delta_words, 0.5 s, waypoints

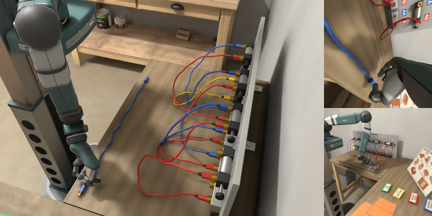R -262 848 492, -32 80 -51, 85 0 -53, 12, tips 17 28 107, 17 66 108, 6 43 74. Base. Camera 874, 0 71 71, 100 0 0

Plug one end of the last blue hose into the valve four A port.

R down 29 tipaway 0 open 1t500499500i500500500m500500500 B500500500
